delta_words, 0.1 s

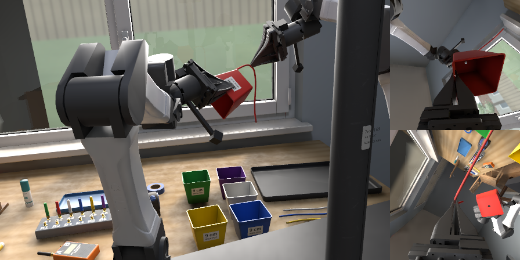R 168 116 992, -94 33 -2, 17 42 -89, 2. L 75 145 805, 73 -17 66, -38 70 60, 0. Camera 547, -2 29 96, 100 7 0

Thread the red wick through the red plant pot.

R right 0 tipaway 0 close 2 L left 1 up 7 away 1 ccw 1 tipright 2 close 1
